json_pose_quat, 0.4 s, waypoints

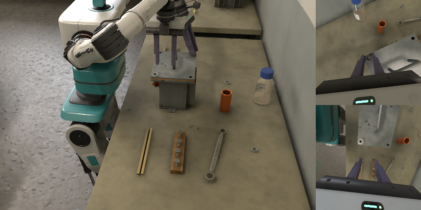R 350 -175 1174, 0 0 -100, 100 -2 0, 47. L 446 93 1088, 36 -10 -93, -28 -96 0, 28. Base. Camera 476 -1282 1784, -11 80 -59, 99 14 0
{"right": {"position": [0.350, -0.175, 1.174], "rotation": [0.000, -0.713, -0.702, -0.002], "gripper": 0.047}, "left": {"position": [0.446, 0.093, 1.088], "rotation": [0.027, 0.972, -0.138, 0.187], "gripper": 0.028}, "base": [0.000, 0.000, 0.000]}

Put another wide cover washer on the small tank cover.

{"left": {"position": [0.446, 0.094, 1.084], "rotation": [0.027, 0.972, -0.142, 0.187], "gripper": 0.047}}
